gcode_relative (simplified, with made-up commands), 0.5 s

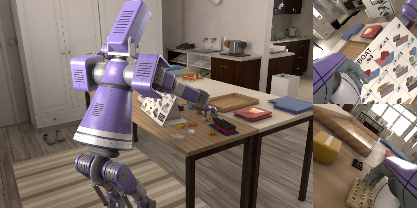R 688 -259 804, 21 -9 -97, 89 -40 23, 60, tips 16 16 107, 21 91 127, 4 91 125, -10 40 66. L 610 223 1113, 0 0 -100, -51 86 0, 46, tips 15 -17 124, 23 -78 125, 6 -78 125, -10 -41 66. Base. Camera -1073 -834 1498, 83 47 -30, 48 -88 -3

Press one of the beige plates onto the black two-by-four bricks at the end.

T1 G91 G1 X0.1 Y0.1 Z8.7 A0.0 B0.0 C0.0 S56.8
T1 M100 (middle) 0.1 -1.4 0.0
T2 G91 G1 X0.0 Y0.0 Z0.0 A0.0 B0.0 C0.0 S46.4
